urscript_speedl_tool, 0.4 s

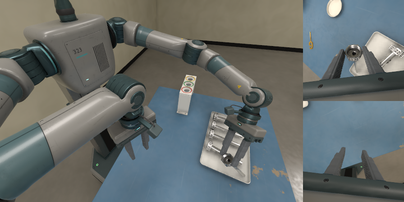R -63 445 233, 1 100 0, -78 0 -62, 47. L 289 553 250, -26 87 -42, -25 36 90, 51. Base. Camera 690, -3 68 74, 100 4 0

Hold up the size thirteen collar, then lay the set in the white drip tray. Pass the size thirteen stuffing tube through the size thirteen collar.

speedl(in_tool([0.000, 0.000, 0.000, 0.00, 0.00, 0.00]), a=5) # right
rq_move(162) # right
speedl(in_tool([0.028, 0.055, 0.042, -0.28, -0.32, 0.55]), a=5) # left
rq_move(173) # left
set_base([0.000, 0.000, 0.000])
